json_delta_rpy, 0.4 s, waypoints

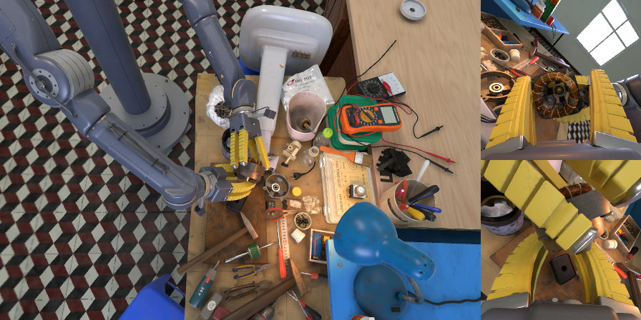R 782 -136 96, 37 68 -63, 93 -24 28, 44. L 786 -113 159, 73 -68 -9, -39 -53 75, 96. Camera 894 -395 952, -17 33 -93, 78 62 7

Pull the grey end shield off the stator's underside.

{"right": {"position": {"x": 0.0, "y": -0.1, "z": 0.0}, "grip": 0.31}, "left": {"position": {"x": -0.1, "y": -0.1, "z": 0.2}, "grip": 0.85}}
